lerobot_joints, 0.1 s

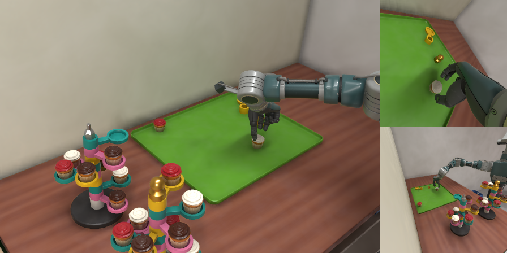R joints 106 65 -116 81 63 -94 102, 528 -517 63, -11 0 -99, 3 -100 0, 48, tips 15 16 124, 24 78 125, 7 78 125, -10 40 66, -21 39 59. Torso joints 575. Base. Camera 181 508 778, 41 -72 -56, -85 -52 4
{"j1.pos": 106.0, "j2.pos": 64.8, "j3.pos": -115.6, "j4.pos": 80.9, "j5.pos": 63.4, "j6.pos": -94.2, "j7.pos": 102.0, "grip.pos": 50, "thumb_x.pos": 15.2, "thumb_y.pos": 15.5, "thumb_z.pos": 123.9, "index_x.pos": 23.7, "index_y.pos": 78.2, "index_z.pos": 125.0, "middle_x.pos": 6.6, "middle_y.pos": 78.3, "middle_z.pos": 125.3, "ring_x.pos": -10.2, "ring_y.pos": 40.3, "ring_z.pos": 66.1, "little_x.pos": -21.2, "little_y.pos": 39.4, "little_z.pos": 59.3, "t1.pos": 575.3, "forward.pos": 0.0, "left.pos": 0.0, "turn_left.pos": 0.0}

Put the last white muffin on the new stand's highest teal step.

{"j1.pos": 103.8, "j2.pos": 64.7, "j3.pos": -115.8, "j4.pos": 81.1, "j5.pos": 62.6, "j6.pos": -92.4, "j7.pos": 103.8, "grip.pos": 50, "thumb_x.pos": 15.4, "thumb_y.pos": 16.0, "thumb_z.pos": 123.9, "index_x.pos": 23.7, "index_y.pos": 78.4, "index_z.pos": 125.0, "middle_x.pos": 6.6, "middle_y.pos": 78.3, "middle_z.pos": 125.2, "ring_x.pos": -10.3, "ring_y.pos": 40.4, "ring_z.pos": 65.4, "little_x.pos": -20.8, "little_y.pos": 39.5, "little_z.pos": 59.3, "t1.pos": 575.3, "forward.pos": -0.1, "left.pos": -0.2, "turn_left.pos": 0.0}
